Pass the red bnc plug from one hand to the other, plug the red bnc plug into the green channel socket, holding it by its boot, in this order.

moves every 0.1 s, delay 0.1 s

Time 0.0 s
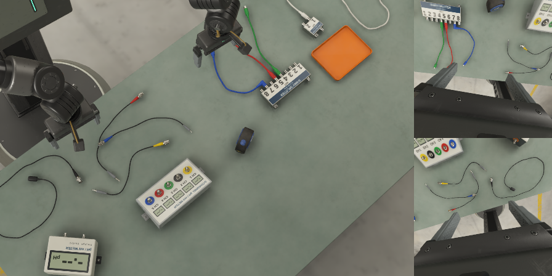C572 R437870373500600500418500443110e381764372 L528870432500600500418500443110e517780490

hold
R500502500 L500502500
R500509500e500509500 L500509500e500509500
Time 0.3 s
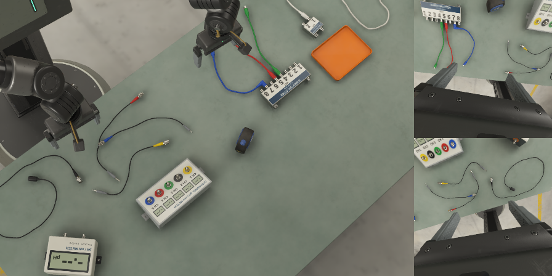C572 R437870373500600500418500443110e381764372 L528870432500600500418500443110e517780490

R500518500e500518500 L500517500e500518500
R500525500e500524500 L500525500e500524500
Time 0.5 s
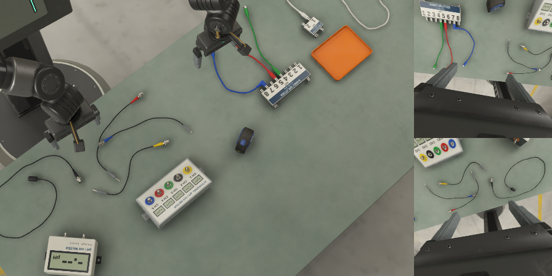C572 R437872373500600500418500443110e381765372 L528873432500600500418500443110e517781490

R500527500e502525499 L500527499e501525499
R499525500e501524499 L499525500e501524500
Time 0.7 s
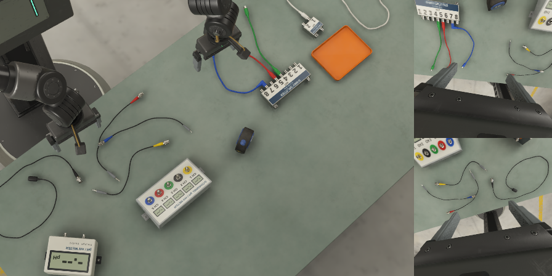C572 R437878373500600500418500443110e381770372 L528879432500600500418500443110e517786490

R499523500e500523499 L499523500e501523500
R499521500e500522500 L499522500e500522500
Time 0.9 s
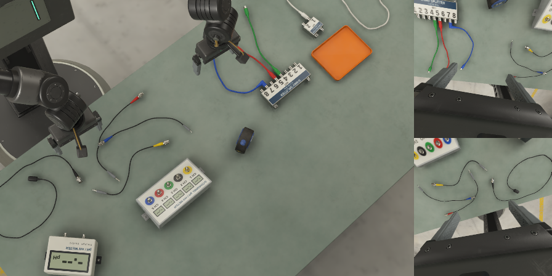C572 R437883372500600500418500443110e382776372 L528884432500600500418500443110e517791489

R500518500e499520501 L500518500e499520501
R500511500e497514503 L500510500e498514502
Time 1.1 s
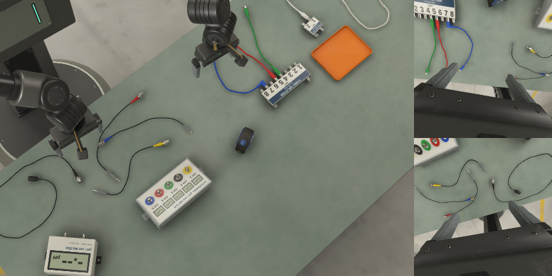C572 R437888373500600500418500443110e382780371 L528889432500600500418500443110e517796489

R500503500
hold
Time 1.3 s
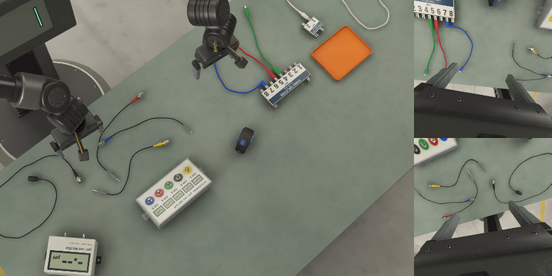C572 R437890372500600500418500443110e381784372 L528890432500600500418500443110e517799490

hold
hold
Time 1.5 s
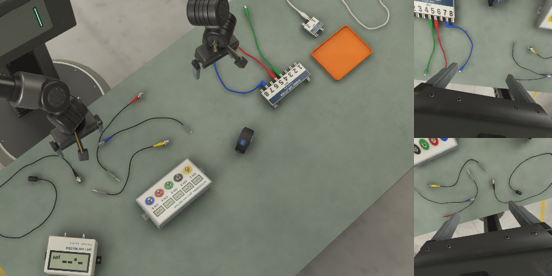C572 R437889373500600500418500443110e381784372 L528890432500600500418500443110e516799490

hold
R500501503501505498460 L494505500499505501460
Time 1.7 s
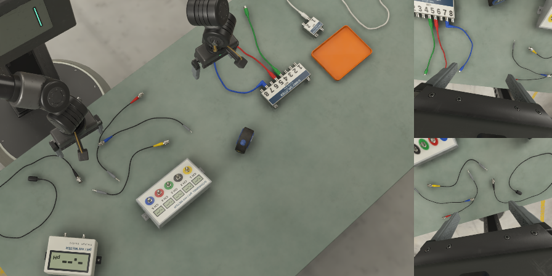C572 R437889372500600500418500443110e381784372 L528890432500600500418500443110e517799490

R498500506501509496460 L487509501498511502460
R496499509502513495460 L480512501498515502460
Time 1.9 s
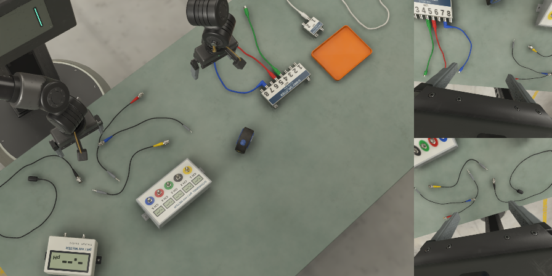C572 R437889373502600501415502447109e380784372 L526891432499600499415499447109e517800490

R496498511503515494460 L477513501497517502460
R496498511503516494460 L475514500497518503460
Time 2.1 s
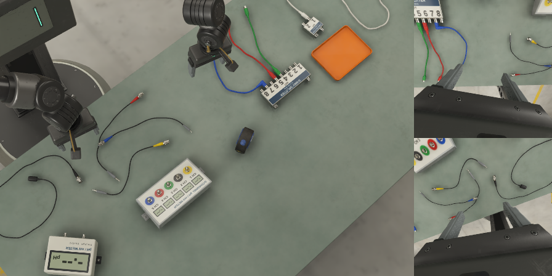C572 R436889375505600502411506455080e378783370 L522894432498600498410497457080e517801491

R496497511503516494460 L474515501497518503461
R495497512504516494471 L474516501496518503500
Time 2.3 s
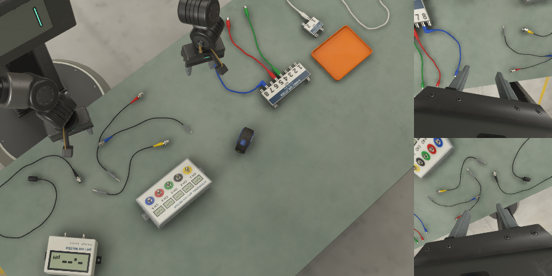C572 R435889377510599503406510466051e375783367 L517897431495600496405494469052e518802492

R494496512505516494500 L474516502496518503500
R494496512505516494500 L473515502496518502500
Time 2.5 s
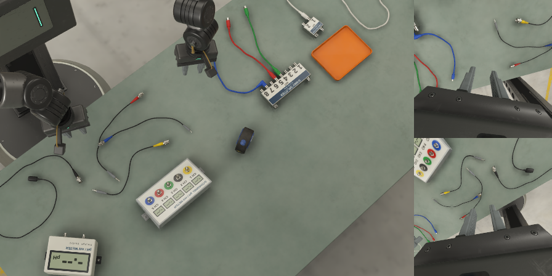C572 R434888380515599505404515478030e372783365 L511900432493600494402492482034e519804492

R494496512505515494500 L473514501496518502500
R494497512505515494500 L474515500495518502500
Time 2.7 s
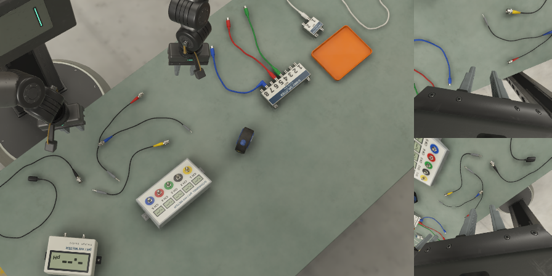C572 R433887382520598506403520490030e369783363 L506903432491599492401491496034e520805492

R495497512506515495500e488498495 L475515501495518502500
R496497512506515495500 L475515502495518502500
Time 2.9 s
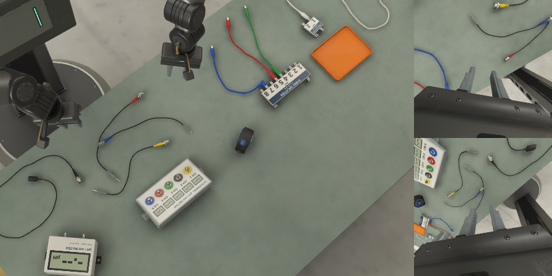C572 R432886385524597508403524501030e366783361 L500907432488599490401489509034e521807492

R496498511506515495500 L475515501495518502500
R496499510507515495500 L476515500495518501500
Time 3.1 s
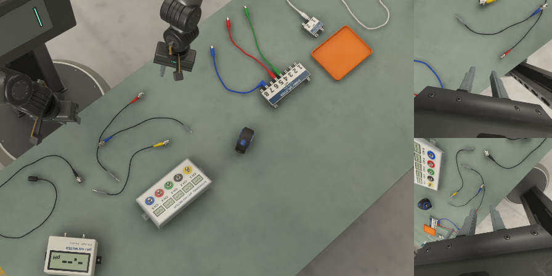C572 R431886387529595509405527513030e364782360 L495910432486598488403489522034e522809491

R497500509508515495500 L478515500494517501500
R498501509508515495500 L480515500494517501500
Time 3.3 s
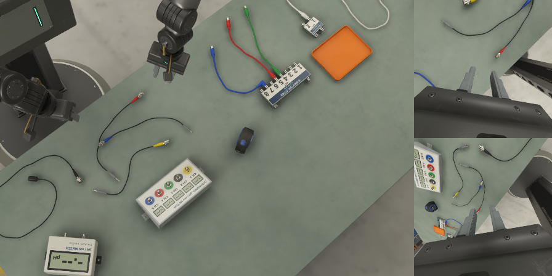C572 R430886389533594511408530525030e362783358 L490913432484598487407490535034e523811489

R500502509508515495500 L481515500494517501500
R502504509508514495500 L483514499494518501500
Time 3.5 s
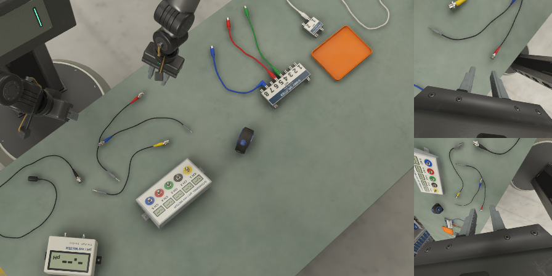C572 R429886391537592513412531537030e361784357 L486916431482597485412491547034e524813488

R503506508508514495500e503506495 L485514498494518500500
R505508506509514495500 L487515498493517500500
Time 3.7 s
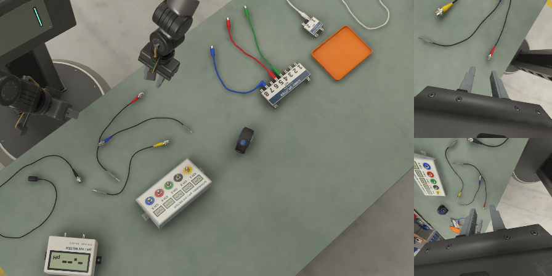C572 R430887393542590514418531547030e361785355 L483919431479596483419493558034e525816486

R506509505509513496500 L489514498493516500500e503510494
R506509504508511497500 L492512498494514500500e502507495
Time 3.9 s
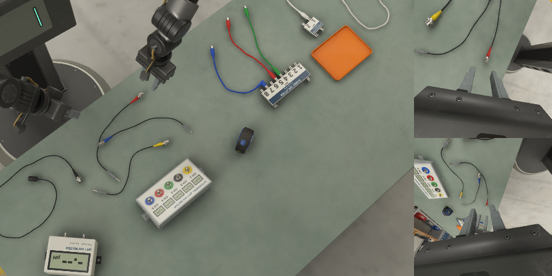C572 R431889394546587515424530557030e362786354 L480922430477595481427496568034e526819484

R505508503505508498500 L495508498496510500500
R502505502503504498500 L498504499498505500500
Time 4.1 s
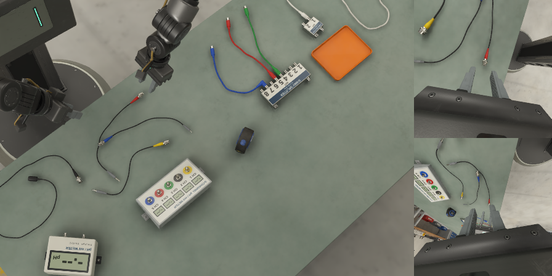C572 R432890395549586516429528564030e363789352 L479925430476595479434499575034e526820483

hold
hold
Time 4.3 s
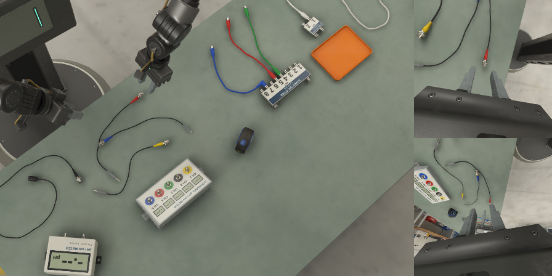C572 R433891395550585517431528567030e364790351 L478925430475595479436500577034e527821482

hold
L497510499
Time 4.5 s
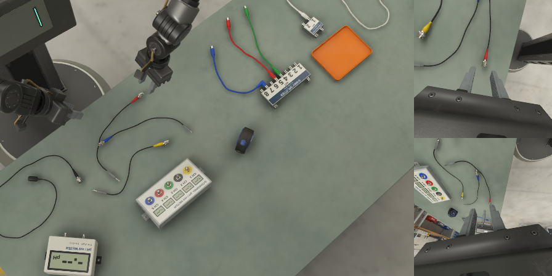C572 R433891395550585517431528567030e364791351 L478925430475595479436500577034e527821482

L494520498
L494523497
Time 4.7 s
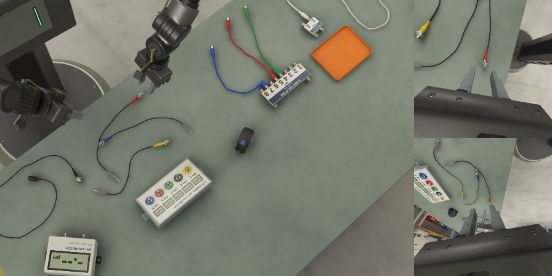C572 R433891396550585517431528567030e364791351 L477928429475595479436500577034e527822481

L495519497
L495515497
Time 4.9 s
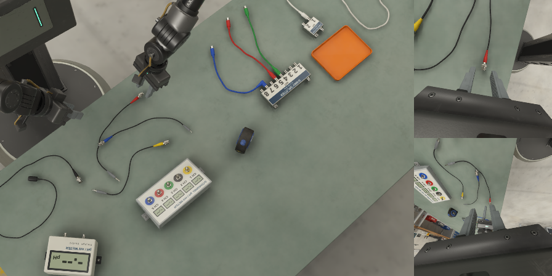C572 R433891395550585517431528567030e364791351 L476933429475595479436500577034e528826477

L496511498
L498506499
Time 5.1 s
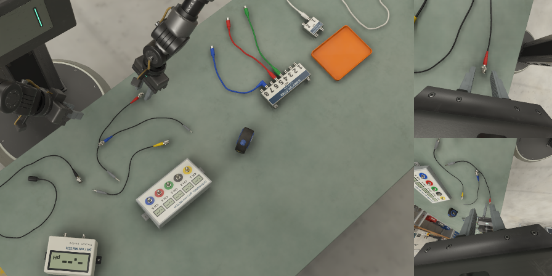C572 R433891395550585517431528566030e364791351 L475936428475595479436500577034e528829475

hold
hold
